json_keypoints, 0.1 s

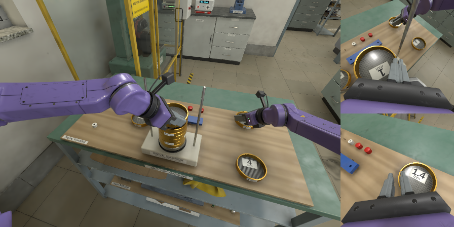R 698 -222 913, 59 39 -71, 55 -84 0, 20. L 471 42 1077, 39 -59 -71, -84 -55 0, 2. Base. Camera 131 14 1434, 71 12 -69, 17 -99 0
{"right": {"points": [626.8, -268.6, 997.6, 687.3, -205.7, 912.8, 709.0, -239.0, 913.0]}, "left": {"points": [424.4, 112.8, 1161.4, 461.6, 35.6, 1076.6, 480.3, 47.8, 1076.7]}, "base": [0.0, 0.0, 0.000]}

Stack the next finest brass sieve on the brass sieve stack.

{"right": {"points": [627.0, -268.7, 996.4, 687.4, -205.8, 911.6, 709.2, -239.1, 911.8]}, "left": {"points": [424.5, 112.7, 1155.2, 462.7, 36.2, 1070.5, 479.5, 47.1, 1070.6]}}
